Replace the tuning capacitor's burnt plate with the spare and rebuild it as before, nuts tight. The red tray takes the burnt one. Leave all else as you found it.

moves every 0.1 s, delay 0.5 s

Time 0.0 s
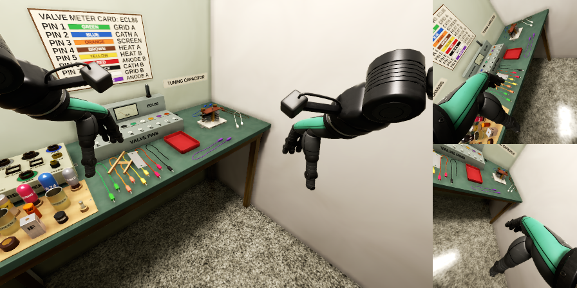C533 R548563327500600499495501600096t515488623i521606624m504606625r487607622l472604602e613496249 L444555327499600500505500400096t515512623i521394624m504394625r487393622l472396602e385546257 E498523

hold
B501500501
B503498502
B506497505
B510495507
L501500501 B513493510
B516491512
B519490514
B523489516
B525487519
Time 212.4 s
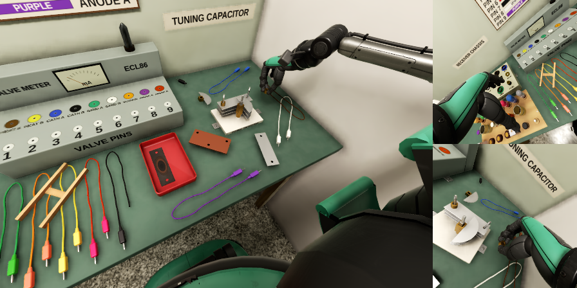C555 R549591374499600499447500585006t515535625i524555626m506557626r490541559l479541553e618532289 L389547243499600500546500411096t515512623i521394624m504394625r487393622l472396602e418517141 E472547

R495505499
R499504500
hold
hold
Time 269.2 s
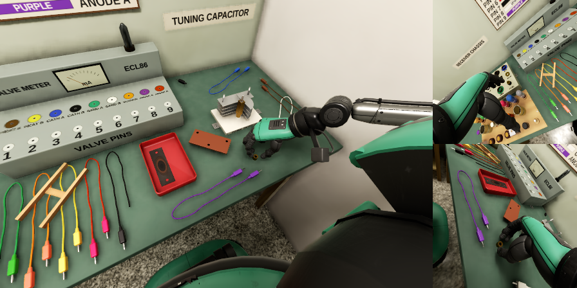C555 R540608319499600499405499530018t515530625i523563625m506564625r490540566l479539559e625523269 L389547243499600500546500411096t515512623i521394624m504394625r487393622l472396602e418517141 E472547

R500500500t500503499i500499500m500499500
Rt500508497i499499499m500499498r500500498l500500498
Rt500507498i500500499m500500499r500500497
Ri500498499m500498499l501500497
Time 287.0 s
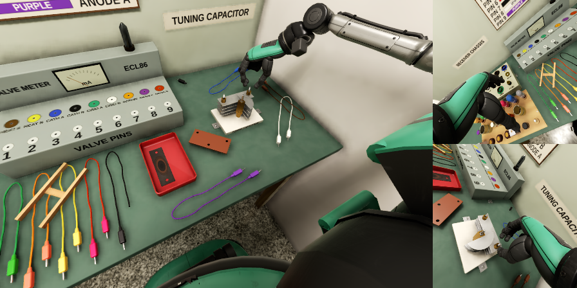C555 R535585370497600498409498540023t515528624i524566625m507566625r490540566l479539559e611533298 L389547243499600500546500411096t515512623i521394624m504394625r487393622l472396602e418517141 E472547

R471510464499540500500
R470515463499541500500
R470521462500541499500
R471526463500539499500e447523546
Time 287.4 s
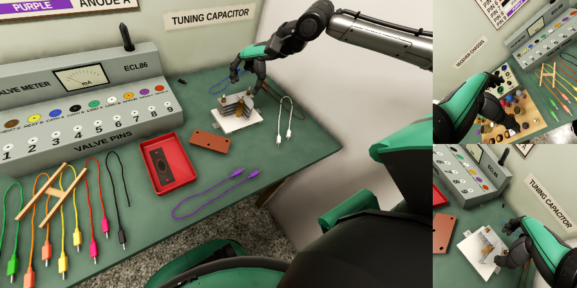C555 R527581359499600499431500572060t514509624i524585625m507585625r490540566l479539559e615531293 L389547243499600500546500411096t515512623i521394624m504394625r487393622l472396602e418517141 E472547

R474531468500535499500
R479533474500528499500
R487532482499519499500
R494526490499511499500
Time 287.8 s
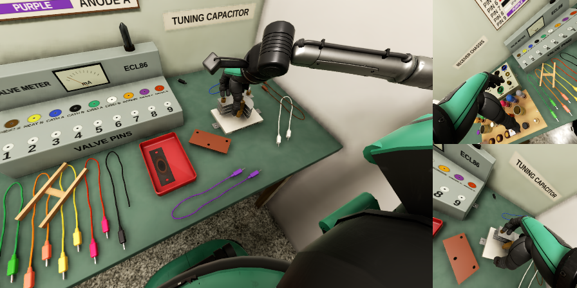C555 R516586344498600499479500598063t515508624i524586625m507586625r490540566l479539559e609534301 L389547243499600500546500411096t515512623i521394624m504394625r487393622l472396602e418517141 E472547

R498518496
R499511498
hold
R500502500
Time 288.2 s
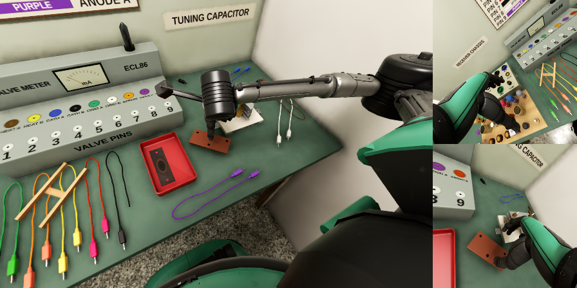C555 R507598332499600500523500597063t515508624i524586625m507586625r490540566l479539559e589544316 L389547243499600500546500411096t515512623i521394624m504394625r487393622l472396602e418517141 E472547

hold
hold
hold
R500502500
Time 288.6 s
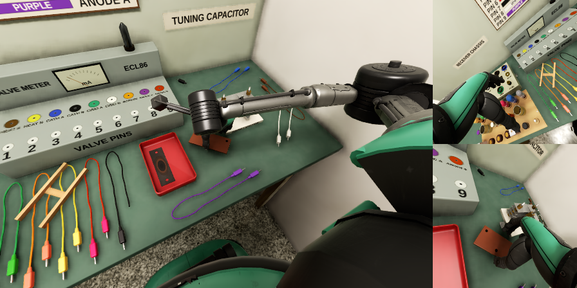C555 R506604330500600500529500596063t515508624i524586625m507586625r490540566l479539559e583549318 L389547243499600500546500411096t515512623i521394624m504394625r487393622l472396602e418517141 E472547

R500506500
R500510500500501500500
R500511500t500504500i500497500m500497500
R500509500t500507500i500491500m500492500
R500506500i500489500m500493500
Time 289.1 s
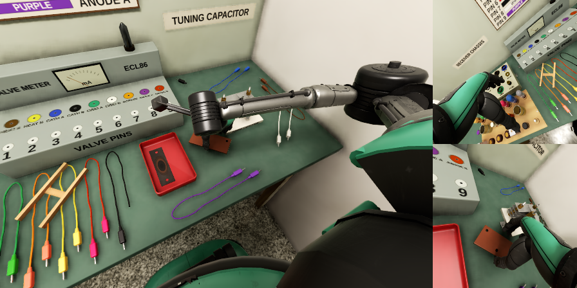C555 R506605330500600500529500596063t515508624i524586625m507586625r490540566l479539559e583549317 L389547243499600500546500411096t515512623i521394624m504394625r487393622l472396602e418517141 E472547

Rt500505500i500495500m500495500
R500501500i499500500m500499500
Rt501511499i499498499m499497499r500500498l500500498
Rt502518498i499494499m499494498r500500497
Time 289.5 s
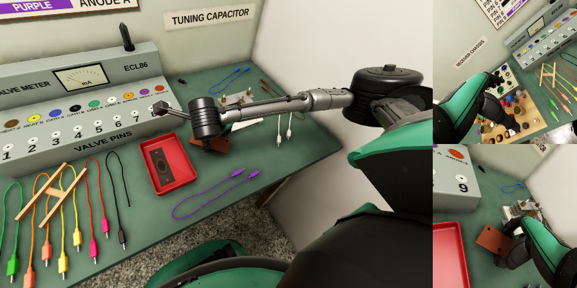C555 R506608330500600499530501596060t515510624i524585625m507584625r490540566l479539559e583551317 L389547243499600500546500411096t515512623i521394624m504394625r487393622l472396602e418517141 E472547

Rt502518497i500492499m500492498l501500497
Rt501518497i500490499m500490498r500500497
Rr500500497l501501498
Rt501517498r500500497l500500498
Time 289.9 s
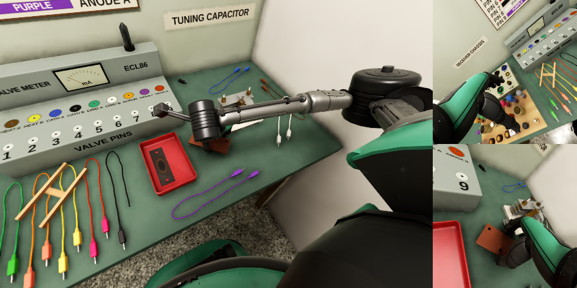C555 R506609330500600500530500595053t514512624i524580625m507580625r490540566l479539559e583551317 L389547243499600500546500411096t515512623i521394624m504394625r487393622l472396602e418517141 E472547

Rr500500497l500500498
hold
Rr500501497l500501498
hold
hold
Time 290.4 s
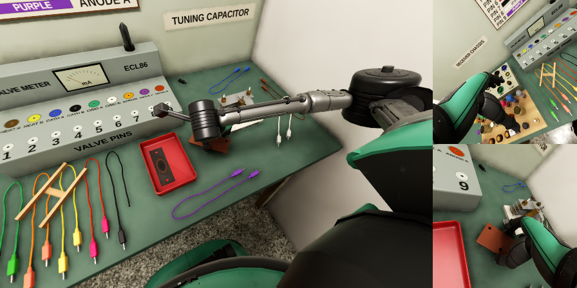C555 R506609330500600500530500595051t515514624i524580625m507580625r490540562l479540556e583551317 L389547243499600500546500411096t515512623i521394624m504394625r487393622l472396602e418517141 E472547

R500496500t501518497r499501498l500501498
R500490500
R501480502500499500500e504488502
R503472505500496500500r500502499
R508465512500491500500
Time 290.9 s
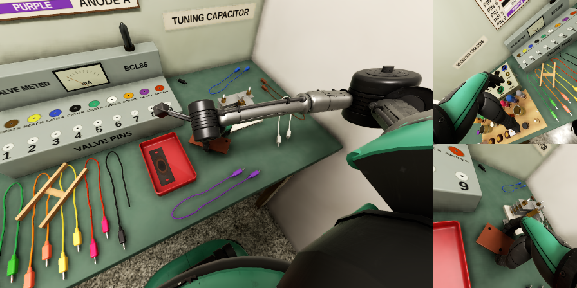C555 R506609330500600500530501595051t515513624i524579625m506579625r491541558l479541553e583551317 L389547243499600500546500411096t515512623i521394624m504394625r487393622l472396602e418517141 E472547

R513462518500487500500
R516464523500484500500
R517469524500483500500
R517474525500483500500
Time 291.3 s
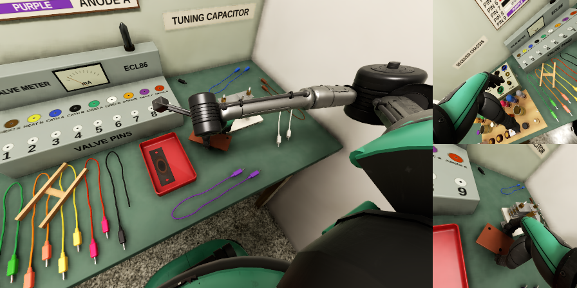C555 R506604331500600500529501596051t515514624i524579625m506579625r490541556l478541551e583550317 L389547243499600500546500411096t515512623i521394624m504394625r487393622l472396602e418517141 E472547

R517478525500483501500
R517482525500482501500
R518485525500482500500
R518488525501483500500
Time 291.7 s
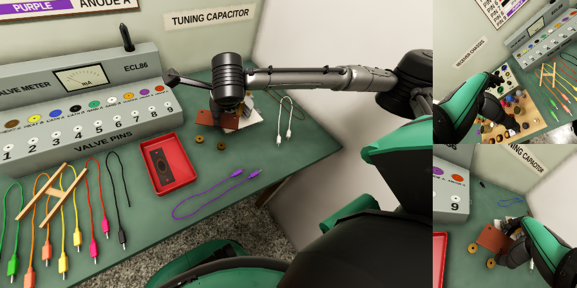C555 R511590338500600500510500599051t515514624i524579625m506579625r490543556l478541551e593541314 L389548243499600500546500411096t515512623i521394624m504394625r487393622l472396602e418517141 E472547

R517492525501483500500
R516497524500484500500
R515502521500485500500
R512508516500489500500
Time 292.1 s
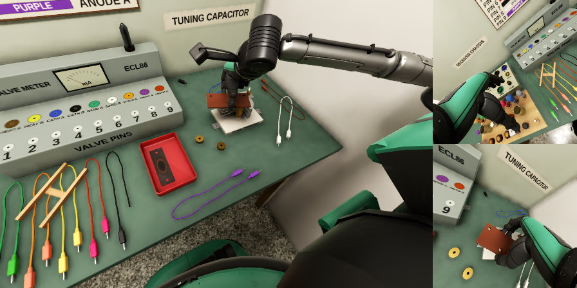C555 R518582348500600499486501599051t515514624i524579625m506579625r490543556l478541551e605535305 L389548243499600500546500411096t515512623i521394624m504394625r487393622l472396602e418517141 E472547

R508512511501492500500
R504512506
R501508502500498500500
R500504500
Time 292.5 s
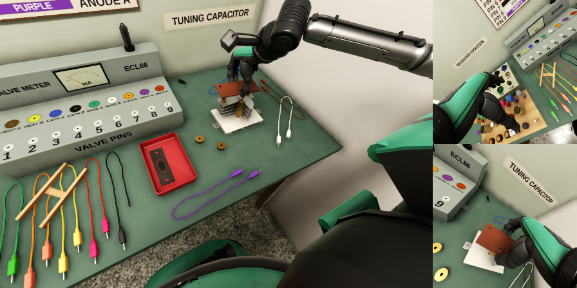C555 R524580358500600499463501593051t515514624i524579625m506580625r490543556l478541551e611533299 L389548243499600500546500411096t515512623i521394624m504394625r487393622l472396602e418517141 E472547

hold
hold
hold
R500503500501500501500t500518498m500492499
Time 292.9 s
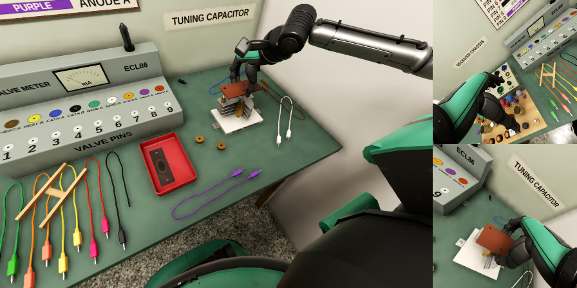C555 R527584362500600500454500589051t515514624i524579625m506580625r490543556l478541551e612533297 L389547243499600500546500411096t515512623i521394624m504394625r487393622l472396602e418517141 E472547

R501505500501499501500
R501506500
R500504500
R500504500
R500504500
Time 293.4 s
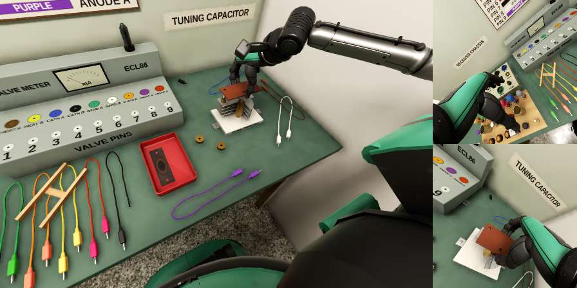C555 R527585362500600499454500589051t515514624i524579625m506580625r490543556l478541551e612533297 L389547243499600500546500411096t515512623i521394624m504394625r487393622l472396602e418517141 E472547

R500504500
R500503500
R500503500
R500503500
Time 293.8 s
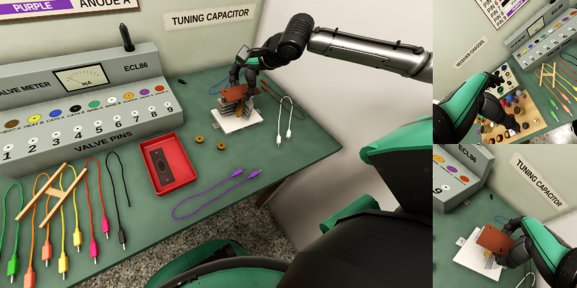C555 R527587362499600500453499588051t514514624i524579625m507580625r490543556l478541551e613533296 L389547243499600500546500411096t515512623i521394624m504394625r487393622l472396602e418517141 E472547

hold
hold
Rt502518497i498491499m499491498
hold
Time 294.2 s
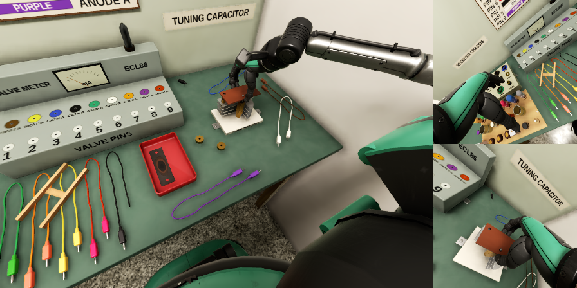C555 R527589362499600500453499588051t514514624i524579625m507580625r490543556l478541551e613533296 L389548243499600500546500411096t515512623i521394624m504394625r487393622l472396602e418517141 E472547

R500500500
hold
R500500500500502500500
hold
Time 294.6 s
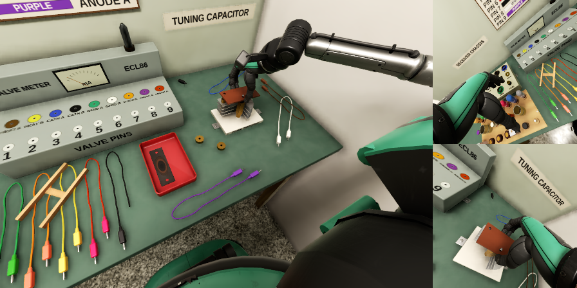C555 R527589362499600500453499588051t514514624i524579625m507580625r490543556l478541551e613533297 L389548243499600500546500411096t515512623i521394624m504394625r487393622l472396602e418517141 E472547

hold
hold
R499503499501499499500
R499506499
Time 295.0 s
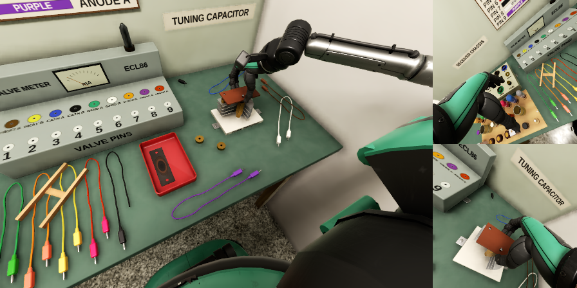C555 R527589362499600500453499588051t514514624i523580625m506580625r490543556l478541551e613533297 L389548243499600500546500411096t515512623i521394624m504394625r487393622l472396602e418517141 E472547

R499507499501499499500
R500504500
R500502500
hold
hold
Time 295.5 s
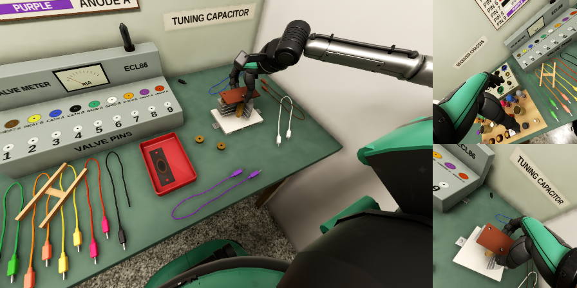C555 R527590362499600501455499589051t514514624i523580625m506580625r490543556l478541551e612533297 L389547243499600500546500411096t515512623i521394624m504394625r487393622l472396602e418517141 E472547

hold
R501501500t501509499i500495500m500495499
Rt500501500i500499500m500499500
Rt500499500i500501500m500501500
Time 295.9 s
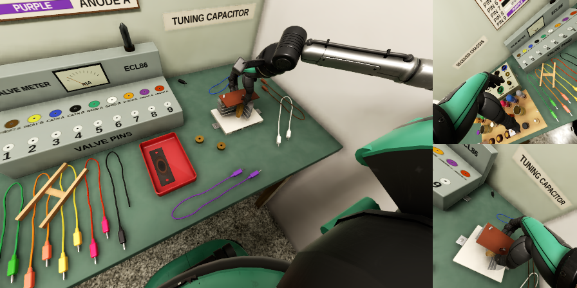C555 R527592362500600501454499589051t514514624i523580625m506580625r490543556l478541551e612534297 L389548243499600500546500411096t515512623i521394624m504394625r487393622l472396602e418517141 E472547

R500499500t500499500i500502500m500502500
Rt500499500i500502500m500503500
Rt500498500i500503500m500503500
Rt500495500i500505500m500504500r500499504l500500502
Ri500504500l500499503
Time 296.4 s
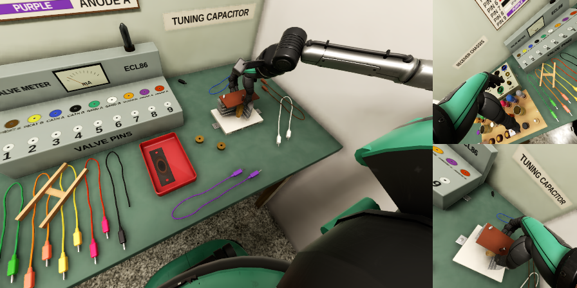C555 R527592362500600501454499589053t514512624i523580625m506580625r490543556l478541551e612534297 L389548243499600500546500411096t515512623i521394624m504394625r487393622l472396602e418517141 E472547

Rt501497500r500498507l501498506
R500495499
R500486499t501500500r500500504l500500503
R498478498500501500500t500506500i500494500m500494500r500499504l500500503
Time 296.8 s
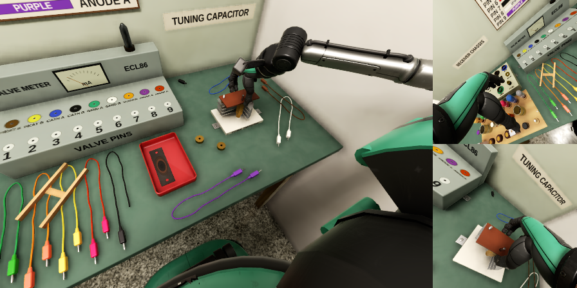C555 R527592362500600501454499589058t514510624i523583625m506584625r490543556l478541551e612534297 L389548243499600500546500411096t515512623i521394624m504394625r487393622l472396602e418517141 E472547

R494473495500504500500t500512500i500488500m500489500
R489477490499508500500t500512500i500488500m500488500
R483485485499512500500t500511500i500488500m500488500
R479495481500515500500t500508500i500495500m500495500
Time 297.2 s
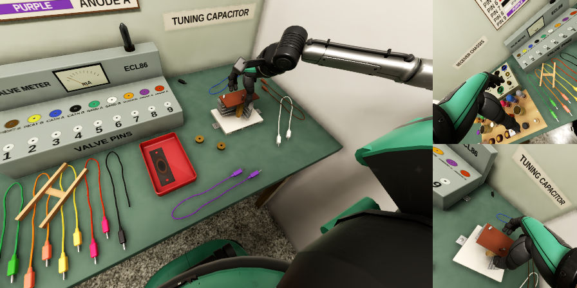C555 R527591362500600501454499589064t515507624i523586625m506586625r490541563l479539557e612534297 L389548243499600500546500411096t515512623i521394624m504394625r487393622l472396602e418517141 E472547

R477501478500517500500t500502500i500496500m500496500e482504520
R477507477500518500500t500503500
R476510477500518500500t500502499i500497499m500497499r500501499
R476515476499517500500t500501500i500499500m500499500r500501500
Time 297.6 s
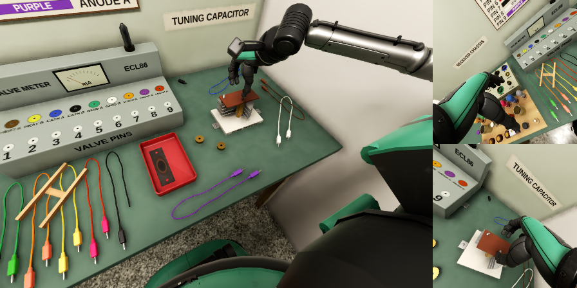C555 R524582359500600501461499592041t515518624i523575625m506575625r490540566l479539559e612533298 L389547243499600500546500411096t515512623i521394624m504394625r487393622l472396602e418517141 E472547

R476517477499517500500t500504499i500498500m500498499r500500499
R476520477499518501500t501510498i500496499m500495498r500500498l500500498
R476523477500518501500t500500501i500501500m500501500r500499500l500499500
R477527478500517500500t500497501r500500501l500500501e460518518
